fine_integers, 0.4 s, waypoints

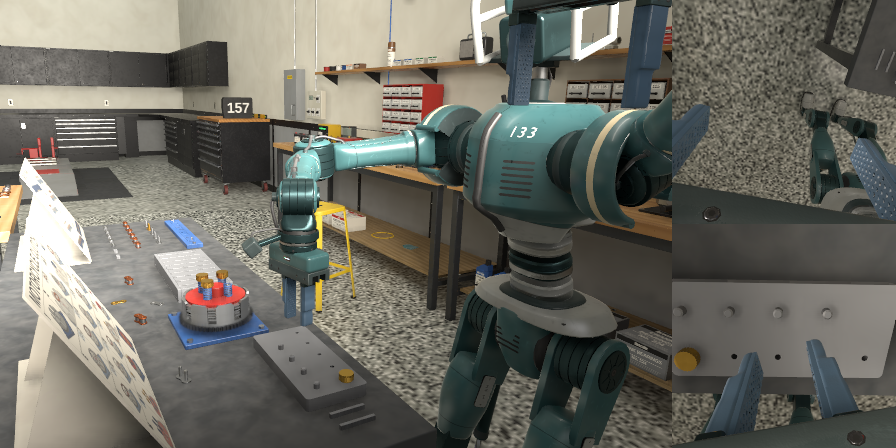R 496 -57 984, 0 0 -100, 26 -97 0, 36. L 435 408 1361, 0 0 -100, 0 -100 0, 110. Base. Camera 836 738 1355, -45 -86 -23, -89 46 1
49635,-5687,98448,31124,4068,55,3551,43472,40775,136075,-31411,1,4,11000,0,0,0

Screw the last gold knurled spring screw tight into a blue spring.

46780,1791,96160,27234,15626,50,3550,43468,40795,136053,-31413,-5,5,11000,-9,-1,0
